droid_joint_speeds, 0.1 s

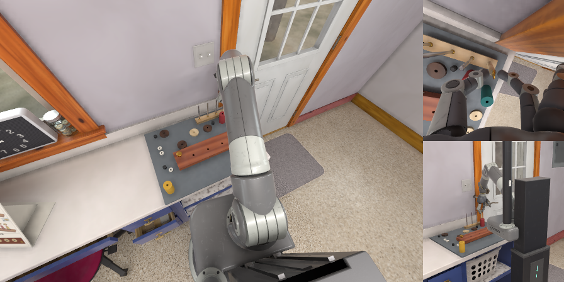R joints 4 57 -15 67 4 53 25, 800 -161 922, 22 -3 -98, 46 -88 13, 17, tips 0 -22 175, 30 125 157, 0 19 178, -30 125 157. Torso joints 804. Base. Head -15 56. Camera 9 138 1662, 55 -14 -82, -25 -97 0

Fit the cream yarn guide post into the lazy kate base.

[0.00, -0.01, 0.00, 0.01, 0.00, 0.00, 0.00, 0.94, 0.000, 0.000, 0.000, 0.000, 0.000, 0.000, 0.000, 0.000, 0.000, 0.000, 0.000, 0.000, 0.000, 0.000, 0.000, 0.00, 0.00, 0.00]
